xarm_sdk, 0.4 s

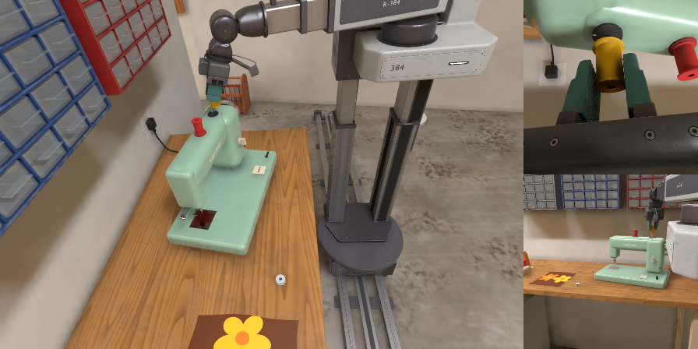R 205 -560 319, 9 -34 -94, 96 27 0, 25. Camera 968 -332 707, -73 -11 -68, -6 99 -10
arm.set_servo_cartesian([205.4, -560.3, 319.3, 180.0, 20.6, 105.4])
arm.set_gripper_position(231)

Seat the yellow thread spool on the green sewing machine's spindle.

arm.set_servo_cartesian([207.1, -573.1, 319.4, 179.9, 20.6, 105.4])
arm.set_gripper_position(0)
